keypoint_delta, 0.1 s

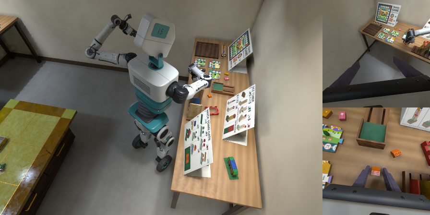R 392 1371 1282, 44 89 -10, -22 0 -98, 50. L -172 940 1457, 60 73 33, 50 -1 -87, 128. Base. Camera 1391, 0 80 61, 100 0 0

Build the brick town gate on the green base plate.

R500500500491500461509500539 L500500500 B500500500
